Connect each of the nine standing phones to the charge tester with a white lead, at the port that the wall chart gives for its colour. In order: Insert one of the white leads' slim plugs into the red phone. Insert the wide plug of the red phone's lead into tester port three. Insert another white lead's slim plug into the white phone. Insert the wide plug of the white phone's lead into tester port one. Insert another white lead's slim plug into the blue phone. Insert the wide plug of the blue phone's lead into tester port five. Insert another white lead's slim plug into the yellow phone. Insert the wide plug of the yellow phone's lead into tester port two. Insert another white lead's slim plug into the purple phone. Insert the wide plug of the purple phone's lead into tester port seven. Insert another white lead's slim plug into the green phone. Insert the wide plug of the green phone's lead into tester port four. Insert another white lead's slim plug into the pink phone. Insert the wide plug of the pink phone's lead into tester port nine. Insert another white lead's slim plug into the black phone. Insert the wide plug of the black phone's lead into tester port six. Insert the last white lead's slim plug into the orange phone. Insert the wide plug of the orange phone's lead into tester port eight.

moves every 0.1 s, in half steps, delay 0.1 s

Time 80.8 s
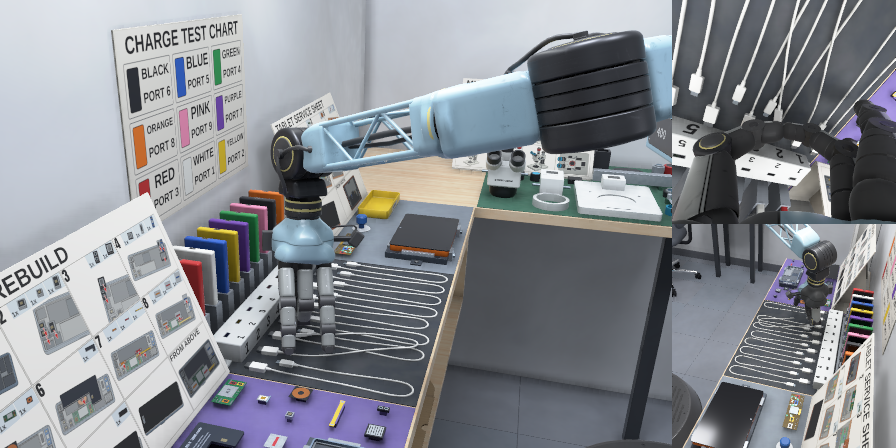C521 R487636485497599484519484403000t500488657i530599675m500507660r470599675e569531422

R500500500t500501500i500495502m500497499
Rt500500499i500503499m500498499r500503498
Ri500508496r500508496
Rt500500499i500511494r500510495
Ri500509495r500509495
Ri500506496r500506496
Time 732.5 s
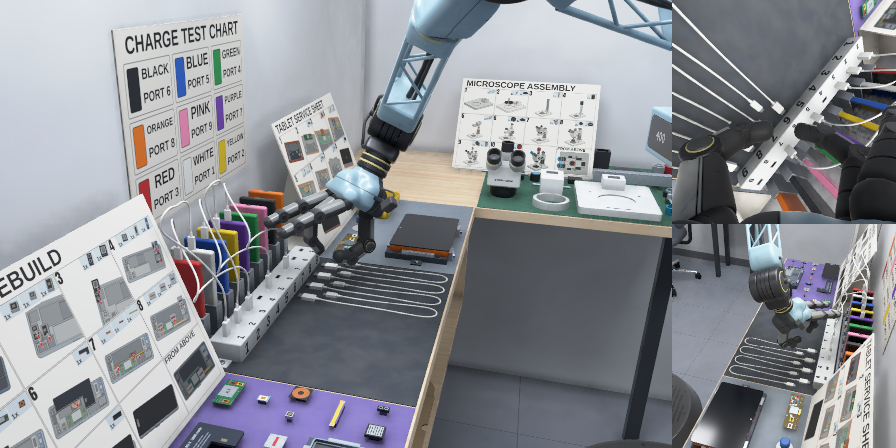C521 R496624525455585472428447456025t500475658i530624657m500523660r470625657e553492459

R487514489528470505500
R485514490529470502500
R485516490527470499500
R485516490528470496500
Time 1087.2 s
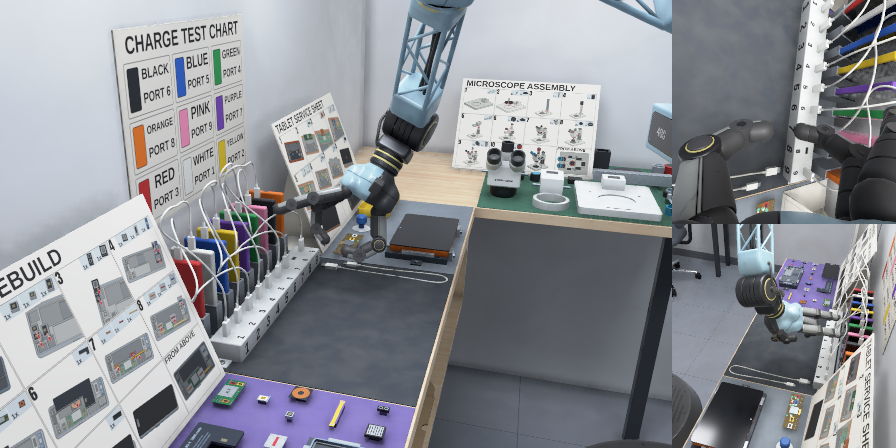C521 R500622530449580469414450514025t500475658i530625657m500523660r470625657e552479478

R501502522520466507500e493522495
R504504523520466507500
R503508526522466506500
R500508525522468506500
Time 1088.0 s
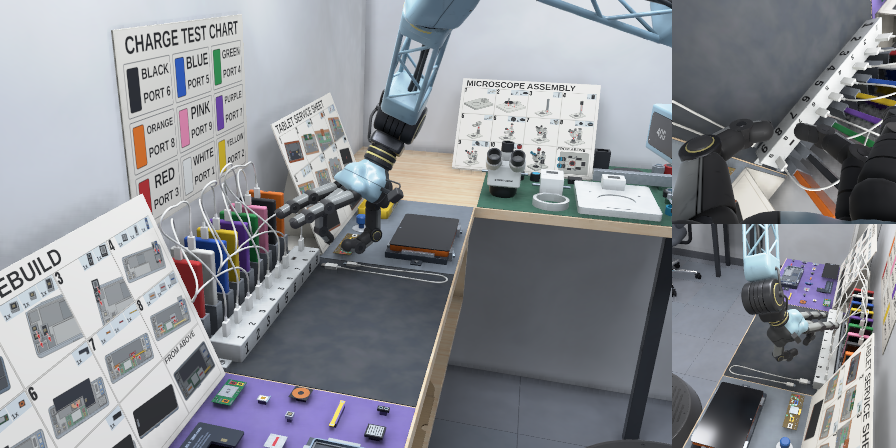C521 R500625540456585472428448455025t500475658i530625657m500523660r470625657e549489475

R497514531525470504500e495532482
R499516531527470503500e495536480
R495516528528472500500e497538474
R496518525528472496500e498542471
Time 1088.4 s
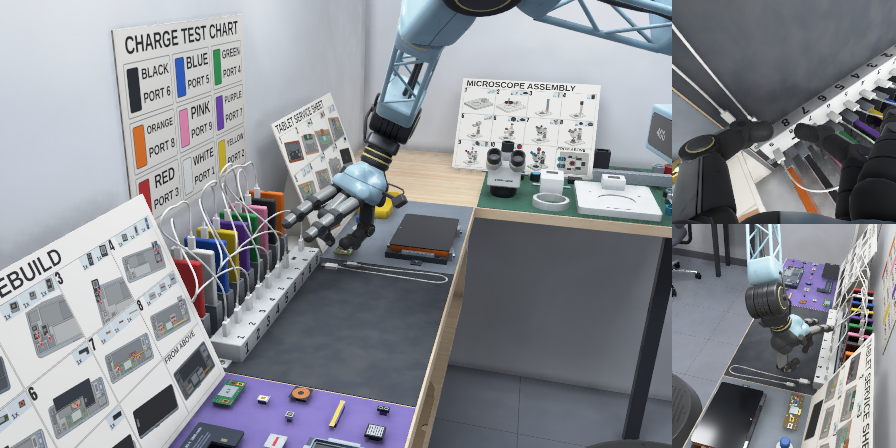C521 R500628547459589479443457430025t500475658i530625657m500523660r470625657e548497472

R496518525527472491500
R496518521525472488500
R495518519523472484500
R493518513521470481500
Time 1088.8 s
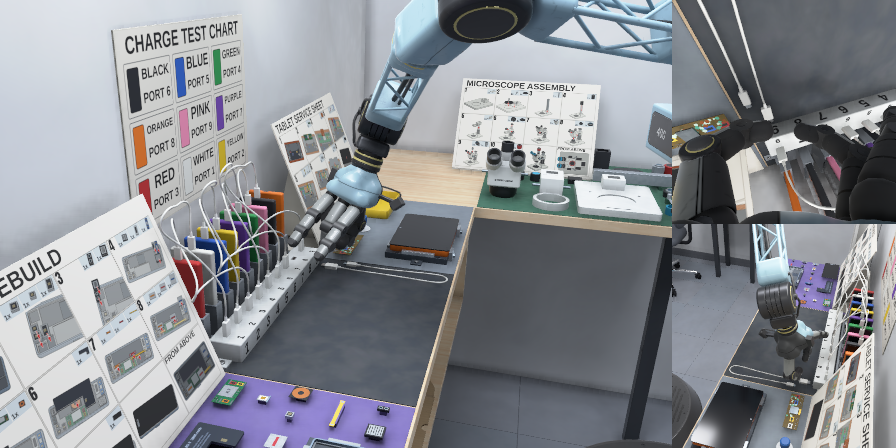C521 R500632553468594489458475413025t500475658i530625657m500523660r470625657e547505466

R494516510518470479500
R497514506516472475500
R497514506512472473500
R497510502509478479500
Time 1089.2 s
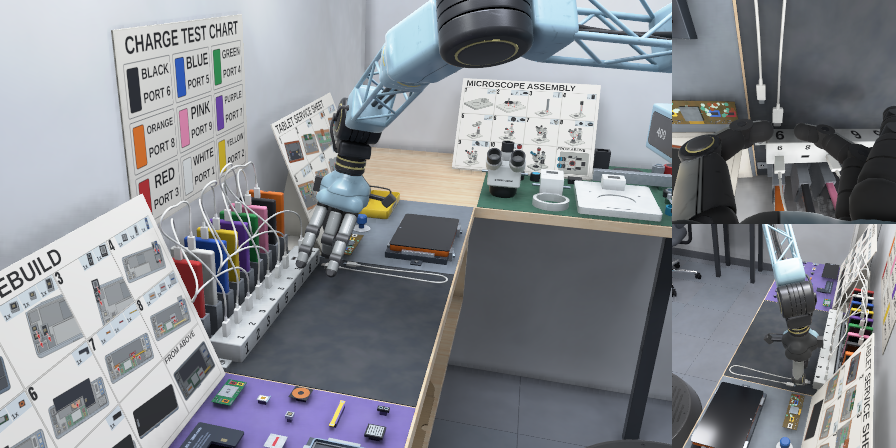C521 R499636555485599496477493403025t500475658i530625657m500523660r470625657e547513463

hold
R500500500501498497500
hold
R500502500
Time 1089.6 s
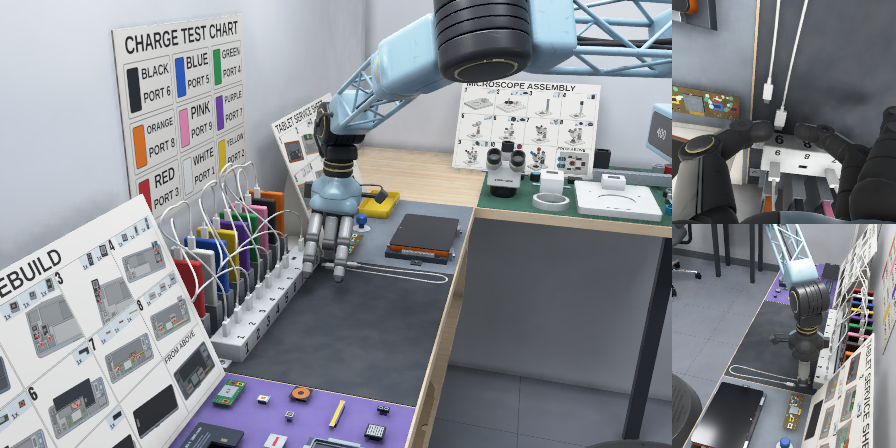C521 R499637555494600499486498401025t500475658i530625657m500523660r470625657e547518462

Re502508495
hold
hold
hold
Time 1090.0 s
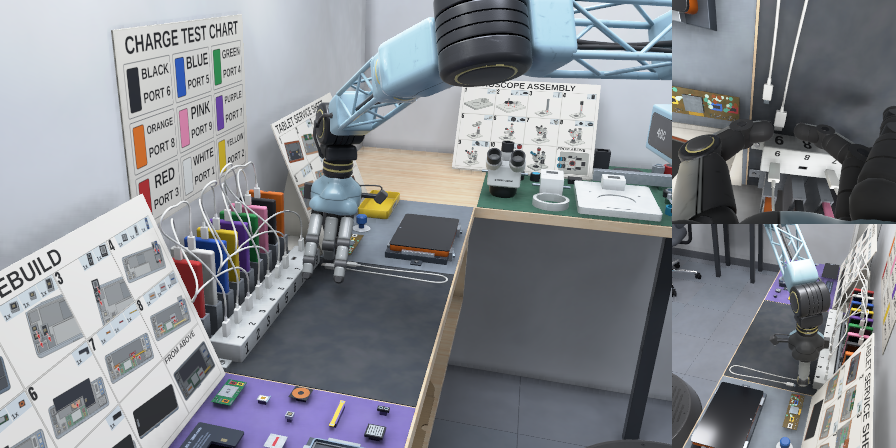C521 R499638555495600499486498401025t500475658i530625657m500523660r470625657e547519462

R500514500
R501526497
R502528499
R500522500
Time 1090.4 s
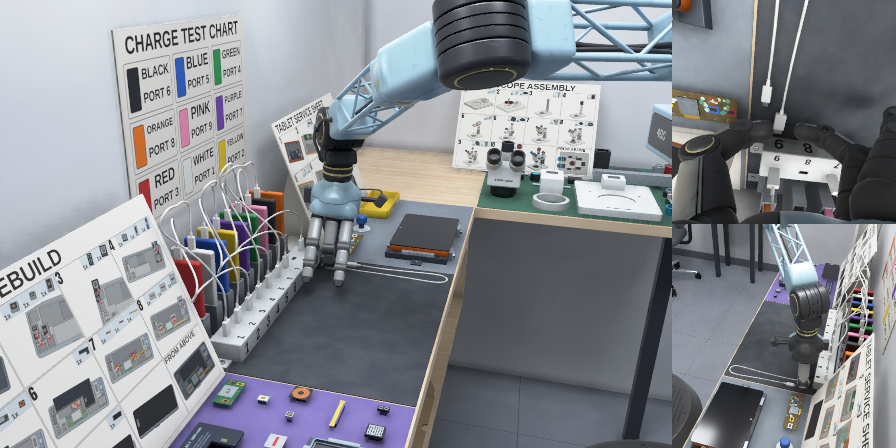C521 R499640555495600499486498401025t500475658i530625657m500523660r470625657e547520462

R500514500
R499510498
R500504491
R497500483
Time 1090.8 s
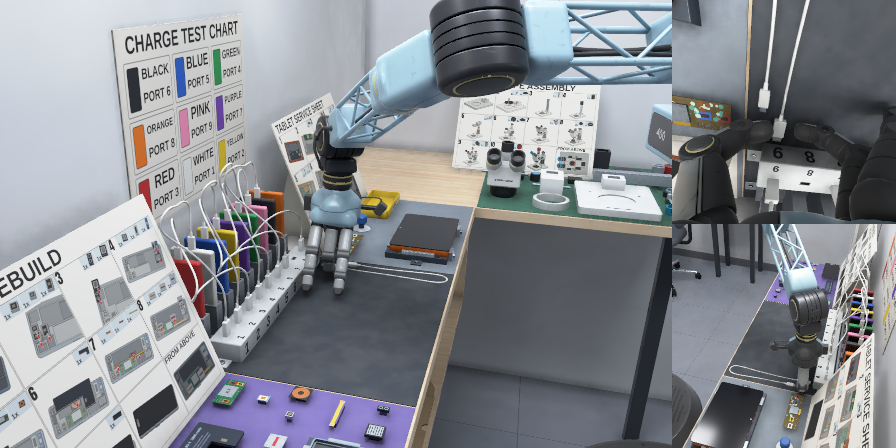C521 R499644555495600499486498401025t500475658i530625657m500523660r470625657e547522463

R494500478
R494500478
R495500480
R495500480
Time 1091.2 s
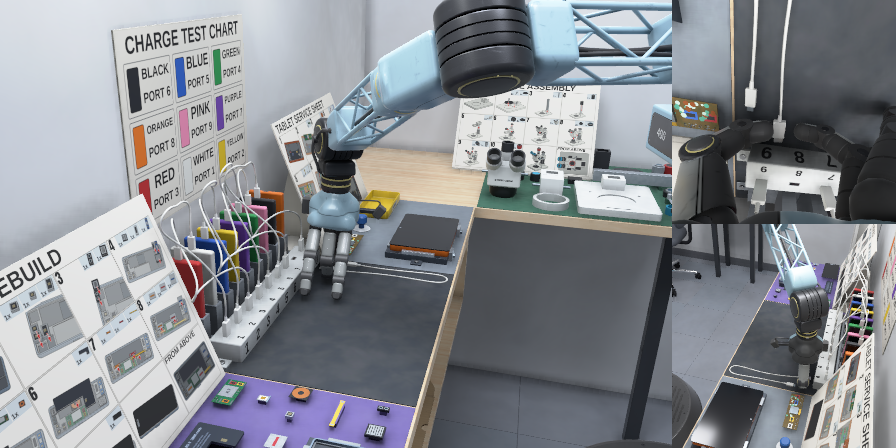C521 R498644551495600499486498401025t500475658i530625657m500523660r470625657e548522460

R496500477
R496500477
R494500478
R494500478
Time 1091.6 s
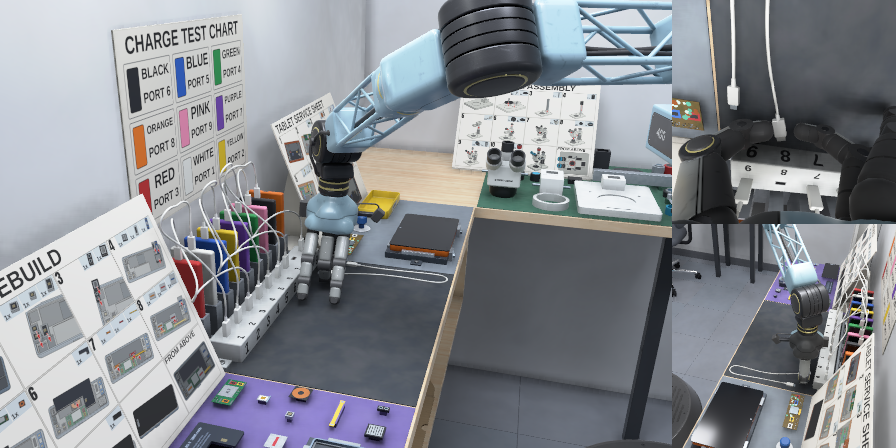C521 R497644546495600499486498401025t500475658i530625657m500523660r470625657e549521457

R494500478
R494498478
R494498478e509504479
R494500478
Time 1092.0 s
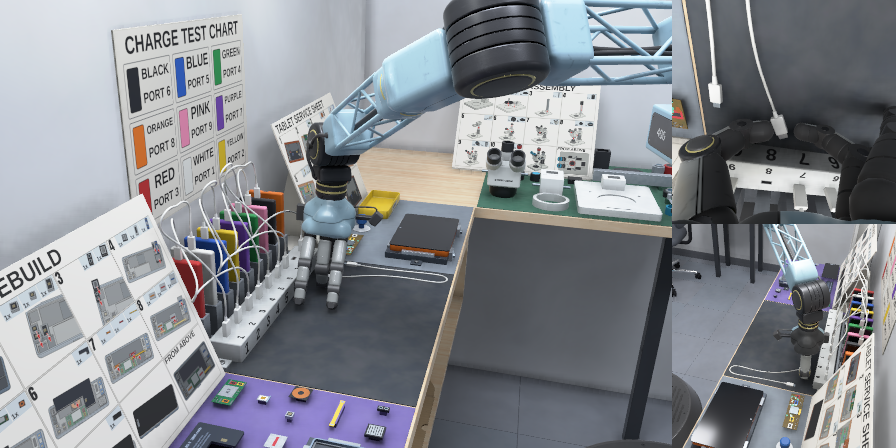C521 R496644541495600499486498401025t500475658i530625657m500523660r470625657e550521454

R495502480
R496500481
R498500488
hold
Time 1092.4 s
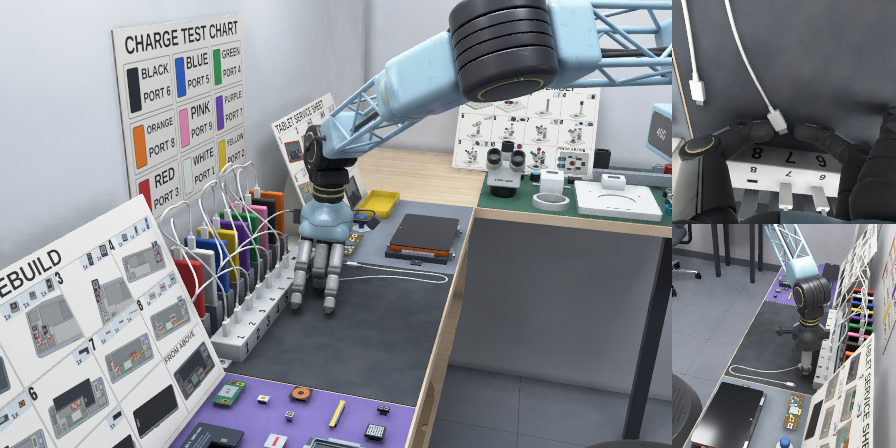C521 R494644537495600499486498401025t500475658i530625657m500523660r470625657e551521450

R500500500
hold
Rt500502500m500498500
R502492503i500499501m500497499r500499501
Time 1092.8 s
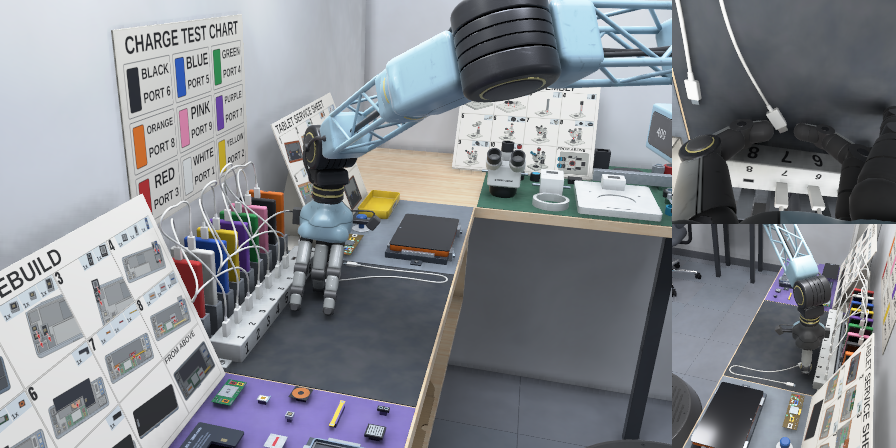C521 R494644536495600499486498401025t500475658i530625657m500523660r470625657e552521450

R505482509t500501500i500501500m500499500r500500501
R512472514t500502500i500499501m500497499r500499501
R520468519t500501500i500500499m500500501r500501500
R529478534498504501500
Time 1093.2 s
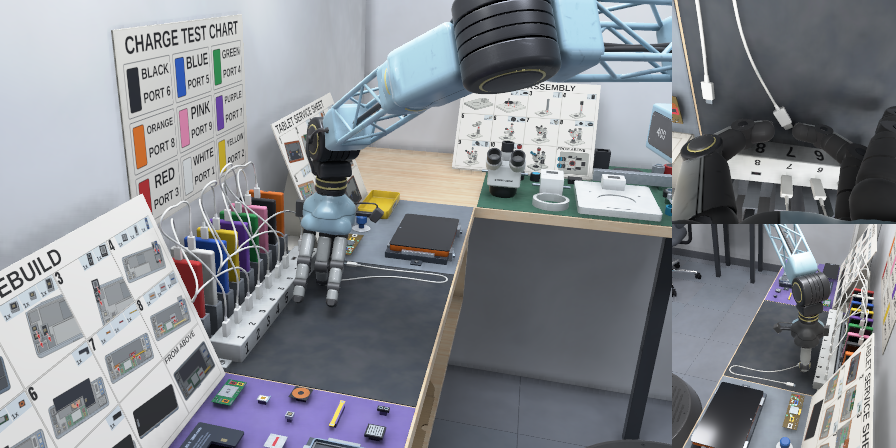C521 R496640538495600499486498401020t500477658i530624658m500520659r470624657e552519450

R538492552498510501500i500503497
R539500561497512499500m500501500
R541498560497512499500e485500538
R540498558497512499500e484504541
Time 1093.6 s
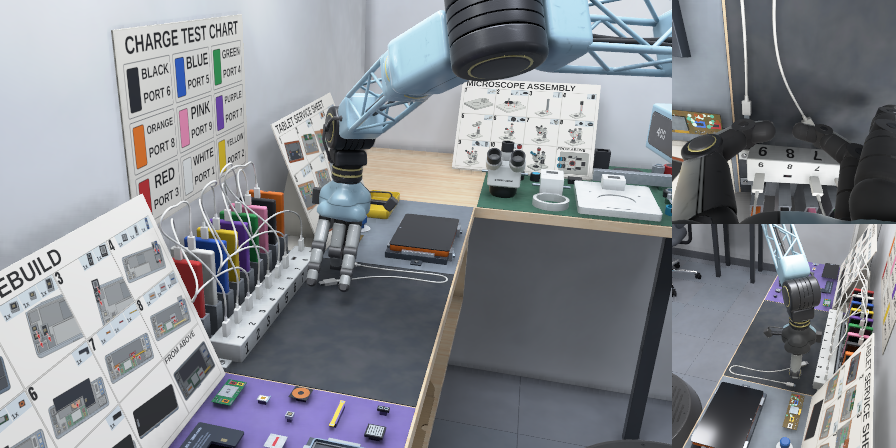C521 R504638549494600498480497402020t500477658i530621660m500521660r470625656e550516456

R538498555497512499500i500505496e486500540
R522498536498508501500e491498526
Ri500503497
hold
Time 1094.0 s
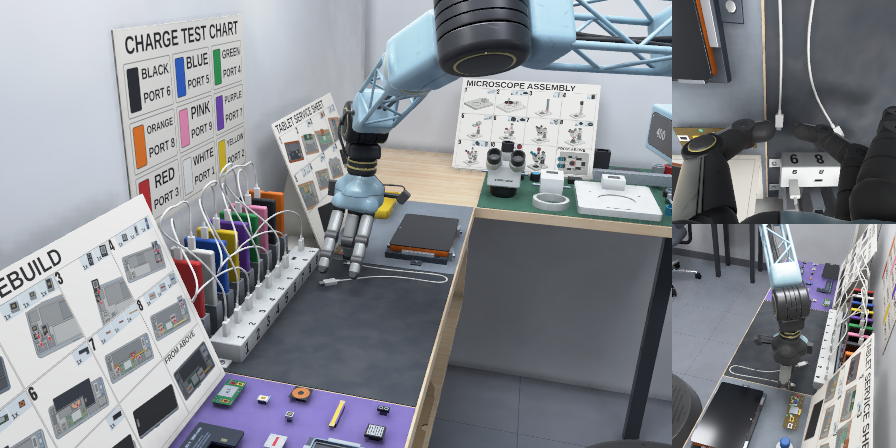C521 R510638558493600496473495404021t500477658i530625657m500521660r470625657e547516463

Ri500499500
hold
hold
R500500500i500501500
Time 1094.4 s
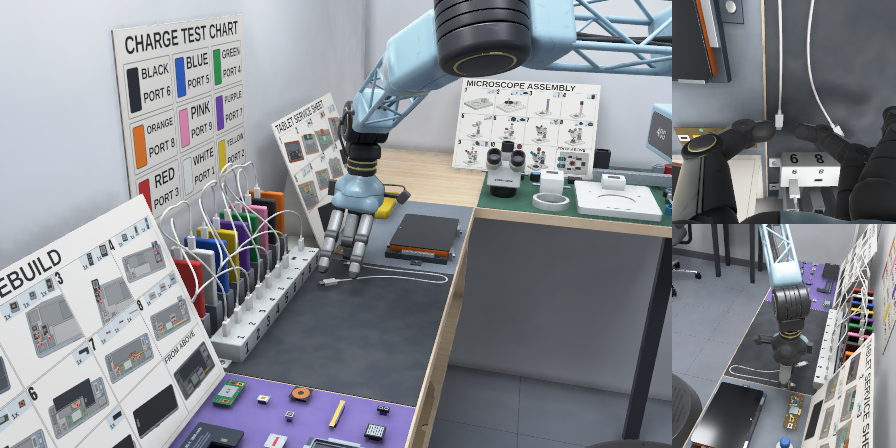C521 R510638558493600497473495404021t500477658i530624657m500521660r470625657e547516463

Ri500500501
R501502502500502500500i500500501
R501506502500508500500
R500512504500516500500
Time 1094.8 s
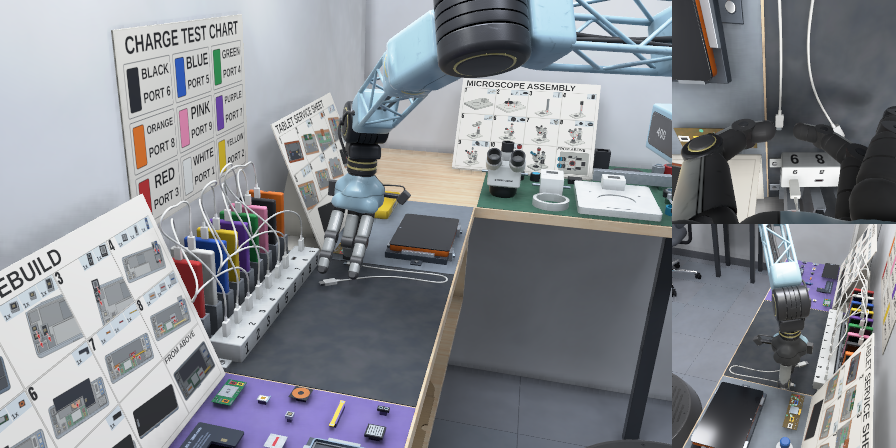C521 R510638558493600497472495404021t500477658i530625657m500521660r470625657e547516463

R498514505500518500500
R500516504500518500500i500501499
R502518503
R501520502
